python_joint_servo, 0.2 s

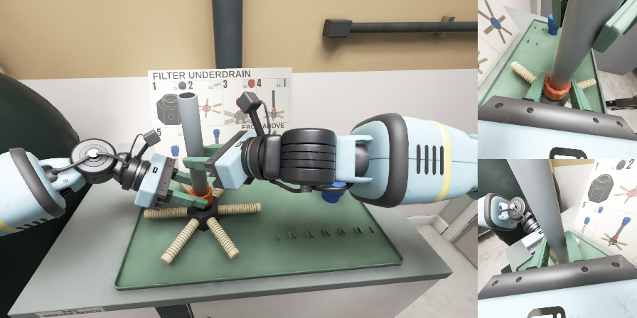R joints 121 36 -89 117 -138 32 -126, 548 38 189, 54 77 -33, 82 -57 1, 31. L joints 107 40 -82 92 -49 48 119, 551 40 89, -2 -88 -47, -100 2 0, 45. Torso joints 373. Base. Head -6 37. Camera 213 -9 430, 80 -8 -60, -10 -100 0
right.servo_j([2.111, 0.622, -1.558, 2.034, -2.415, 0.564, -2.201])
right.gripper.move(0.031)
left.servo_j([1.870, 0.700, -1.432, 1.604, -0.857, 0.831, 2.085])
left.gripper.move(0.045)
torso.move(0.373)
base.move(0.000, 0.000, 0.000)
head.move(-0.099, 0.641)

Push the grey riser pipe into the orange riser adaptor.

right.servo_j([2.063, 0.621, -1.554, 2.034, -2.467, 0.562, -2.193])
right.gripper.move(0.022)
left.servo_j([1.870, 0.701, -1.432, 1.605, -0.858, 0.830, 2.084])
left.gripper.move(0.043)
